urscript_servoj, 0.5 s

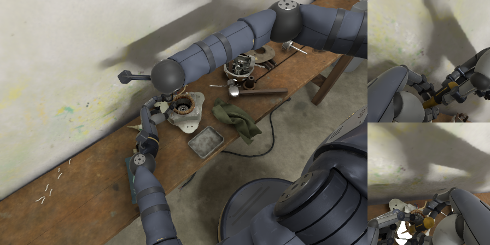R joints 85 -18 -92 63 54 -108 121, 533 138 192, 3 0 -100, 72 -69 2, 32, tips 15 23 124, 24 70 125, 6 71 125, -10 40 64, -21 39 57. L joints 10 42 -26 95 135 -27 -8, 537 143 149, 6 -100 -7, -100 -5 -3, 14, tips 15 -31 124, 24 -59 125, 7 -60 125, -11 -43 56, -22 -42 51. Torso joints 625. Base. Camera 137 405 783, 41 -33 -85, -66 -75 -3
servoj([1.4920, -0.3158, -1.6108, 1.1065, 0.9393, -1.8875, 2.1170]) # right
rq_move(169) # right
set_thumb([0.015, 0.023, 0.124]) # right
set_index([0.024, 0.070, 0.125]) # right
set_middle([0.006, 0.071, 0.125]) # right
set_ring([-0.010, 0.040, 0.064]) # right
set_little([-0.021, 0.039, 0.057]) # right
servoj([0.1774, 0.7302, -0.4572, 1.6565, 2.3560, -0.4724, -0.1458]) # left
rq_move(218) # left
set_thumb([0.015, -0.031, 0.124]) # left
set_index([0.024, -0.059, 0.125]) # left
set_middle([0.007, -0.060, 0.125]) # left
set_ring([-0.011, -0.043, 0.056]) # left
set_little([-0.022, -0.042, 0.051]) # left
set_torso([0.625])
set_base([0.000, 0.000, 0.0000])

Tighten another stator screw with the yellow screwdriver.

servoj([1.5191, -0.1129, -1.6395, 1.4394, 0.8653, -1.6100, 1.7386]) # right
set_thumb([0.015, 0.022, 0.124]) # right
set_ring([-0.010, 0.041, 0.066]) # right
set_little([-0.021, 0.039, 0.060]) # right
servoj([0.1771, 0.7296, -0.4565, 1.6561, 2.3563, -0.4731, -0.1468]) # left
rq_move(254) # left
set_thumb([0.016, -0.043, 0.121]) # left
set_index([0.023, -0.054, 0.123]) # left
set_middle([0.006, -0.054, 0.123]) # left
set_ring([-0.011, -0.044, 0.055]) # left
set_base([0.000, 0.000, 0.0003])
